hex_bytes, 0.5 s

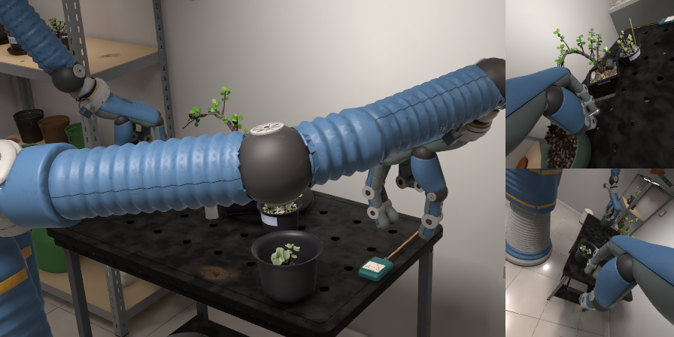R 238 677 1279, 0 100 0, -71 0 71, 58, tips 26 33 198, 42 117 200, 11 117 199, -18 65 106. L -328 793 1881, 2 100 9, -90 6 -44, 10, tips 26 -57 197, 41 -93 199, 11 -91 199, -19 -69 90. Camera 949, -2 40 92, 100 6 0

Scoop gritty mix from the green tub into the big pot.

7FD7FC8038008008009F6800800800800800800800800800800800800DE777F7478057B88D9FFF800800800800800800800800800800800800
